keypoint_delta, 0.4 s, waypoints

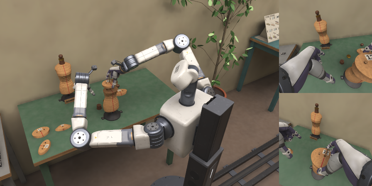R -178 829 1245, -37 91 -21, -52 -2 86, 53, tips 15 0 125, 15 91 125, 6 45 63, -10 42 56, -22 42 51. L -312 849 1181, 28 91 30, 76 -2 -65, 64, tips 15 7 125, 15 -100 125, 6 -44 74, -10 -40 66, -21 -40 59. Base. Camera 1889, 1 59 81, 100 -1 0

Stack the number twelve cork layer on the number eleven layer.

R500536500492500514508500486t500516501i501485500m500500500r500499501l500500500 L500499500496500504503500498t500500500i500500500m500500500r500500500l500500500 B500500500
